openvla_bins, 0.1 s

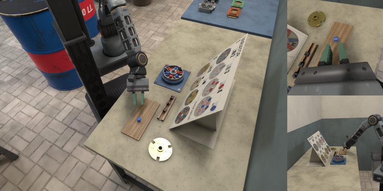R -22 31 781, 3 100 -5, -100 4 4, 21. Base. Camera 706, -5 -61 -79

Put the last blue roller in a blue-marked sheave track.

128 128 128 128 128 128 57 128 128 128
